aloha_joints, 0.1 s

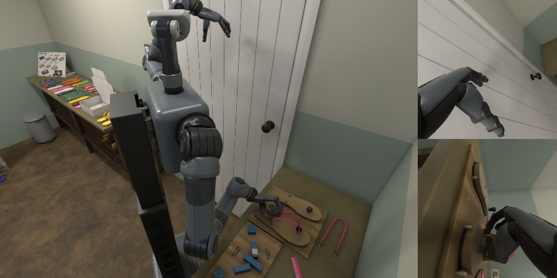R joints -15 27 -50 99 -63 -82 58, 378 -243 25, 14 -76 -64, 97 -2 23, 0, tips 15 37 107, 25 56 110, 6 45 64, -14 43 57. L joints -22 92 87 125 108 -97 12, 351 373 660, 27 19 -94, -91 37 -19, 96, tips 17 13 122, 29 -106 123, 6 -107 125, -18 -107 121. Torso joints 762. Base. Camera -68 -663 848, 27 77 -58, 94 -35 -3
[-0.386, 1.601, 1.514, 2.181, 1.878, -1.689, 0.208, 1.00, 0.017, 0.013, 0.122, 0.029, -0.106, 0.123, 0.006, -0.107, 0.125, -0.018, -0.107, 0.121, -0.254, 0.476, -0.870, 1.721, -1.097, -1.427, 1.009, 0.00, 0.015, 0.037, 0.107, 0.025, 0.056, 0.110, 0.006, 0.045, 0.064, -0.014, 0.043, 0.057, 0.762, 0.000, 0.000, 0.000]

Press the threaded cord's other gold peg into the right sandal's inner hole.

[-0.388, 1.609, 1.510, 2.177, 1.876, -1.685, 0.209, 1.00, 0.017, 0.013, 0.122, 0.029, -0.106, 0.123, 0.006, -0.107, 0.125, -0.018, -0.107, 0.121, -0.253, 0.473, -0.876, 1.692, -1.089, -1.418, 1.020, 0.01, 0.018, 0.043, 0.105, 0.023, 0.046, 0.105, 0.006, 0.045, 0.064, -0.013, 0.042, 0.058, 0.761, 0.000, 0.000, -0.001]
